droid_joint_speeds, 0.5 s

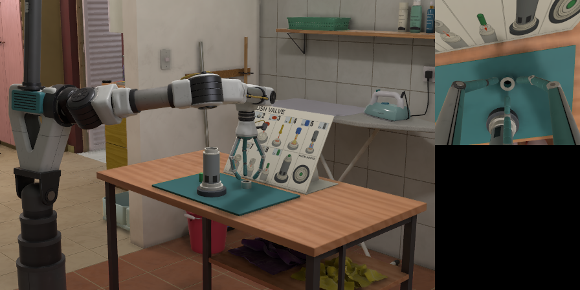R joints -49 109 44 81 -77 79 -33, 536 -502 56, 0 0 -100, -80 -60 0, 49, tips 0 -31 199, 27 15 199, -27 15 199. Torso joints 277. Base. Camera -1396 -1639 671, 82 53 -22, 55 -84 0

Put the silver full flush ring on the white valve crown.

[0.01, 0.03, -0.14, 0.01, 0.05, -0.13, -0.01, 0.77, 0.000, 0.010, 0.000, -0.009, -0.004, 0.000, 0.009, -0.004, 0.000, -0.001, 0.000, 0.000, 0.000]
